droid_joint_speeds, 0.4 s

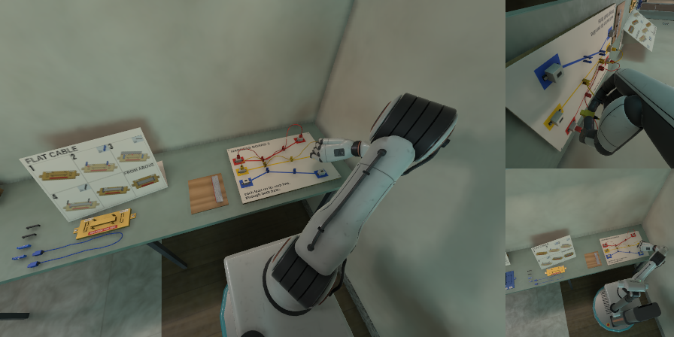R joints 59 38 100 -92 -81 -8, 552 -382 899, 83 -15 -54, 7 98 -16, 1, tips 25 51 154, 26 82 156, 9 64 89, -14 61 79, -32 60 72. Torso joints 518. Base. Camera 13 134 1580, 59 -18 -78, -29 -96 0

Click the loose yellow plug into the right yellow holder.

[-0.06, 0.15, -0.20, 0.08, 0.08, -0.27, 1.00, 0.000, 0.004, -0.002, 0.001, -0.004, -0.003, 0.000, 0.000, 0.000, 0.000, 0.000, 0.000, 0.000, 0.000, 0.000, 0.000, 0.000, 0.000, 0.000]
